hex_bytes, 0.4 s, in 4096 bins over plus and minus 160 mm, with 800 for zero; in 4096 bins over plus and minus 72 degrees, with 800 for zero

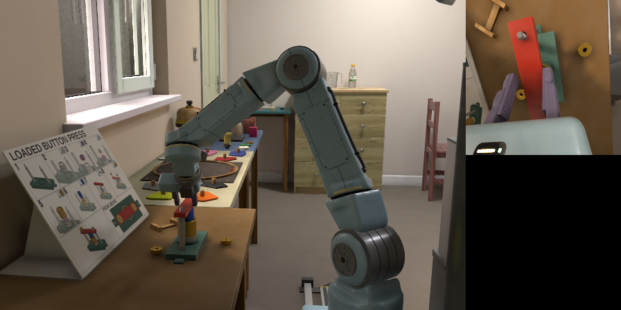R -109 363 1219, 6 85 53, 99 1 -12, 36. Camera 491, 0 19 98, 100 1 0

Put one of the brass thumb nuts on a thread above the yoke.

8BC8DB73A81C7807C66C9
